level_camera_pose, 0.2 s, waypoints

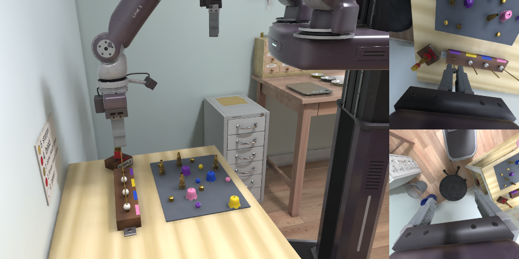R 63 100 1117, 0 100 0, -9 0 -100, 94. L -188 315 722, 1 100 0, 25 0 -97, 13. Base. Camera 431, -1 37 93, 100 2 0
R516525529500600500491500400094 L453579430501600500525500403013 B500500500

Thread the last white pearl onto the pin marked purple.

L453583430500600500525500403011
